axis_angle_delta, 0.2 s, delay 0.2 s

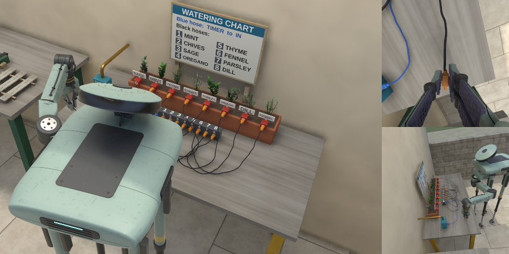R 563 453 116, 0 0 -100, -84 54 0, 13. Base. Camera -701 -386 1320, 72 14 -67, 25 -97 6

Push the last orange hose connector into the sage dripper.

position: 5.2 -6.2 1.4; rotation: 0.01 0.01 -1.00 17.1; gripper: 0.0
